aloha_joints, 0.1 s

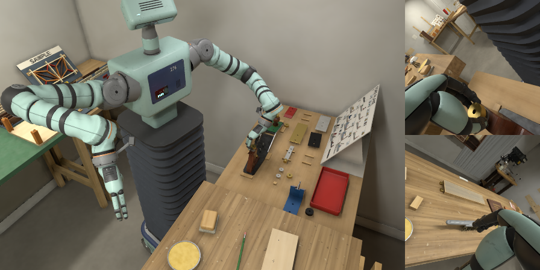R joints 30 114 -28 118 -122 73 -136, 397 -466 420, 0 0 -100, 87 -50 0, 81, tips 13 -10 103, 18 89 104, 3 90 105. L joints 21 52 -32 103 113 -88 -40, 356 217 142, 0 0 -100, 12 99 0, 19, tips 13 -23 104, 19 -54 105, 5 -56 105. Torso joints 432. Base. Camera 946 -677 1081, -55 54 -63, 72 69 -5
[0.366, 0.903, -0.563, 1.792, 1.980, -1.529, -0.699, 0.24, 0.013, -0.023, 0.104, 0.019, -0.054, 0.105, 0.005, -0.056, 0.105, 0.522, 1.983, -0.484, 2.056, -2.124, 1.277, -2.381, 1.00, 0.013, -0.010, 0.103, 0.018, 0.089, 0.104, 0.003, 0.090, 0.105, 0.432, 0.000, 0.000, 0.000]

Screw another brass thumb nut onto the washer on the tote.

[0.508, 0.868, -0.669, 1.668, 2.184, -1.784, -0.925, 0.05, 0.014, -0.039, 0.099, 0.019, -0.047, 0.103, 0.005, -0.049, 0.102, 0.523, 1.989, -0.485, 2.056, -2.117, 1.272, -2.381, 1.00, 0.013, -0.010, 0.103, 0.018, 0.089, 0.104, 0.003, 0.090, 0.105, 0.431, 0.000, 0.000, 0.000]
